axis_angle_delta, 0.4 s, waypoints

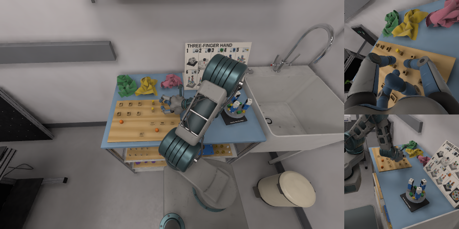R 519 188 72, 46 68 -57, -20 -54 -82, 0, tips 0 -33 158, 20 0 157, 0 -24 98, -20 0 158. Base. Head -2 57. Camera 11 160 731, 55 -2 -83, -3 -100 0

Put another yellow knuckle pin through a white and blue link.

position: -1.7 5.5 -1.4; rotation: 0.97 0.24 0.02 9.2; thumb: 0.0 0.0 0.0; index: 0.0 0.0 0.1; middle: 0.0 0.0 0.1; ring: 0.0 0.0 0.0
base: 0.0 0.0 0.0
head: -0.1 -0.1
